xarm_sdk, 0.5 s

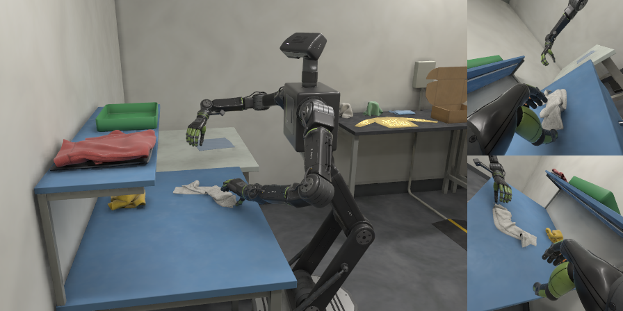R 495 -376 971, 11 22 -97, 40 88 25, 51, tips 15 14 124, 21 80 125, 4 80 125, -13 81 121, -28 82 110. L 343 58 861, 30 -54 -78, -37 69 -62, 60, tips 15 -10 125, 21 -84 126, 4 -84 125, -13 -85 122, -28 -87 110. Base. Camera 446 1651 1574, -6 -95 -31, -100 7 -1
right.set_servo_cartesian([494.7, -375.6, 971.4, 165.6, 0.6, 155.4])
right.set_gripper_position(453)
right.move_thumb(15.2, 13.7, 124.2)
right.move_index(21.2, 79.7, 125.3)
right.move_middle(3.6, 79.9, 125.4)
right.move_ring(-12.7, 80.8, 121.5)
right.move_little(-27.6, 82.3, 109.6)
left.set_servo_cartesian([342.8, 57.6, 861.2, -141.7, 0.4, -151.3])
left.set_gripper_position(529)
left.move_thumb(14.7, -9.6, 124.5)
left.move_index(21.2, -84.3, 125.5)
left.move_middle(4.1, -84.2, 125.3)
left.move_ring(-12.9, -84.9, 121.9)
left.move_little(-27.7, -86.9, 109.6)
base.move(0.0, 0.0, 0.0)

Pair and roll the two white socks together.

right.set_servo_cartesian([494.8, -375.6, 971.5, 165.5, 0.6, 155.4])
right.set_gripper_position(452)
right.move_thumb(15.5, 14.1, 124.2)
right.move_index(21.2, 79.9, 125.3)
right.move_middle(3.7, 80.1, 125.4)
right.move_ring(-12.7, 80.7, 121.5)
right.move_little(-27.6, 82.5, 109.6)
left.set_servo_cartesian([342.8, 57.4, 857.9, -141.6, 0.4, -151.4])
left.set_gripper_position(528)
left.move_thumb(14.9, -10.1, 124.6)
left.move_index(21.2, -84.5, 125.5)
left.move_middle(4.2, -83.7, 125.3)
left.move_ring(-12.8, -84.2, 121.9)
left.move_little(-27.6, -86.9, 109.6)
